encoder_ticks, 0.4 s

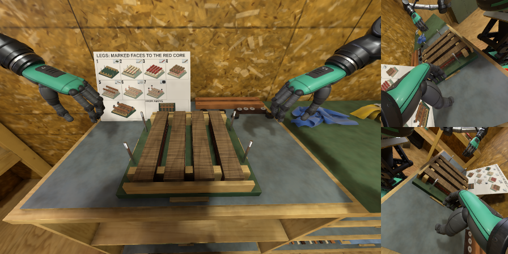R joints 75 51 -24 86 103 -114 -54, 495 -296 539, -1 -1 -100, -2 100 -1, 56, tips 15 11 124, 21 82 126, 4 82 125, -12 83 122, -28 85 109. L joints 78 60 -32 89 111 -107 -54, 484 305 545, 0 -1 -100, -2 100 -1, 55, tips 15 -12 124, 21 -82 126, 4 -81 125, -13 -82 122, -28 -84 109. Torso joints 171. Base. Head 0 26. Camera 189 0 745, 78 0 -62, 0 -100 0
2899,2628,1777,3026,3223,748,1434,56,15,11,124,21,82,126,4,82,125,-12,83,122,-28,85,109,2934,2729,1686,3058,3313,826,1433,55,15,-12,124,21,-82,126,4,-81,125,-13,-82,122,-28,-84,109,171,0,0,2048,2048,2342

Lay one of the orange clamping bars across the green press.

2898,2626,1777,3026,3218,758,1444,53,15,14,124,21,80,126,4,80,125,-12,80,122,-28,83,109,2930,2735,1688,3059,3313,829,1435,55,15,-12,124,21,-82,126,4,-82,125,-13,-82,122,-28,-84,109,171,0,0,2048,2048,2342
